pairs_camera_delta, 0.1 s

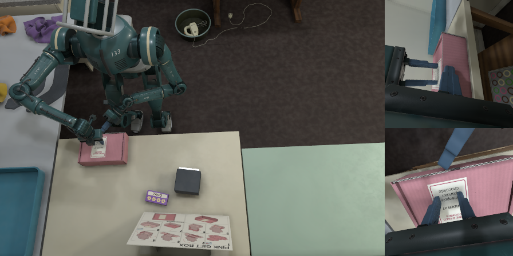R -492 76 1538, 7 39 92, 100 -8 -4, 36. L -483 17 1583, -63 77 2, 24 17 96, 0. Base. Camera 1512, -5 -37 -93

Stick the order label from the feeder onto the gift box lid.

R: position x=-1 y=-19 z=+13 rotation rx=+1.2 ry=+0.3 rz=+0.1 grip=-1 | L: position x=+0 y=+2 z=-1 rotation rx=-0.1 ry=-0.1 rz=-0.2 | base forward=+0 left=+0 turn_left=+0.0
